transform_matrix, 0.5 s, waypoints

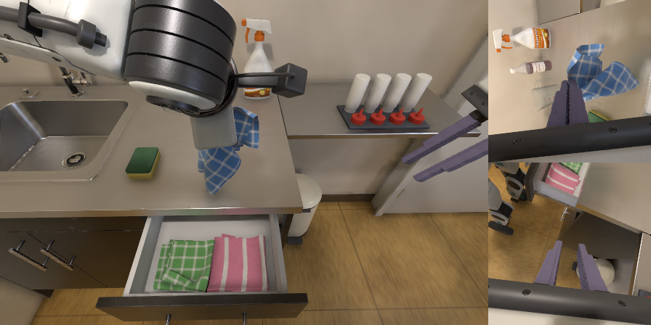R 439 -325 1062, 7 50 -86, 97 18 18, 28. L 501 41 1148, 76 0 -64, -64 -14 -76, 2. Base. Head 0 46. Camera 151 0 1371, 70 0 -72, 0 -100 0
right matrix: -0.245 0.967 0.070 0.439 0.847 0.179 0.500 -0.325 0.471 0.182 -0.863 1.062; gripper: 0.028
left matrix: 0.091 -0.638 0.765 0.501 -0.990 -0.140 0.002 0.041 0.106 -0.758 -0.644 1.148; gripper: 0.002
base: 0.000 0.000 0.000
head: 0.001 0.801

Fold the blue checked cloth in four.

left matrix: 0.091 -0.638 0.765 0.501 -0.990 -0.139 0.002 0.041 0.105 -0.758 -0.644 1.148; gripper: 0.000
head: 0.001 0.799
